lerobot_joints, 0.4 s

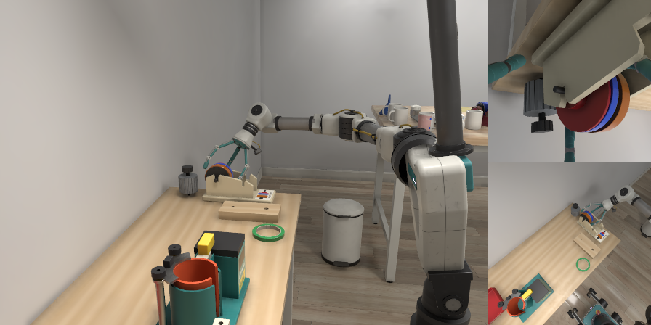R joints 95 71 -88 59 -50 69 59, 710 -469 75, 44 52 -73, -28 85 44, 129, tips 0 -72 199, 61 36 199, -61 36 200. Torso joints 216. Base. Camera 285 955 596, 22 -93 -30, -98 -22 -2
{"j1.pos": 95.4, "j2.pos": 71.3, "j3.pos": -88.4, "j4.pos": 59.1, "j5.pos": -49.9, "j6.pos": 68.7, "j7.pos": 59.1, "grip.pos": 74, "thumb_x.pos": 0.0, "thumb_y.pos": -71.6, "thumb_z.pos": 199.5, "index_x.pos": 61.1, "index_y.pos": 35.6, "index_z.pos": 199.3, "middle_x.pos": -61.5, "middle_y.pos": 35.7, "middle_z.pos": 199.7, "t1.pos": 216.5, "forward.pos": 0.0, "left.pos": 0.0, "turn_left.pos": 0.0}

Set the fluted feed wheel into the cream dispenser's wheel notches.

{"j1.pos": 105.5, "j2.pos": 71.3, "j3.pos": -87.9, "j4.pos": 59.7, "j5.pos": -60.8, "j6.pos": 76.5, "j7.pos": 66.8, "grip.pos": 58, "thumb_x.pos": 0.0, "thumb_y.pos": -56.3, "thumb_z.pos": 199.5, "index_x.pos": 47.1, "index_y.pos": 27.7, "index_z.pos": 199.2, "middle_x.pos": -49.3, "middle_y.pos": 28.5, "middle_z.pos": 199.6, "t1.pos": 218.1, "forward.pos": 0.0, "left.pos": 0.0, "turn_left.pos": 0.0}
